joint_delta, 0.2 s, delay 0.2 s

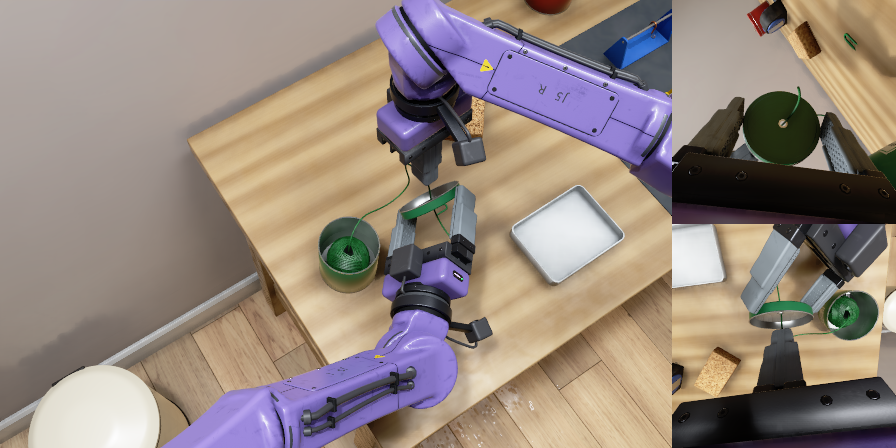R joints 106 39 85 77 56 136 162, 545 -229 177, -18 -2 -98, -11 99 0, 0. L joints 112 -11 53 96 -15 63 -16, 513 -232 117, 74 -65 -15, 36 58 -73, 83. Torso joints 672. Camera 269 54 892, 34 -20 -92, -50 -86 0

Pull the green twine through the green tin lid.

R481484452455503506419501 L464508545471587418530490
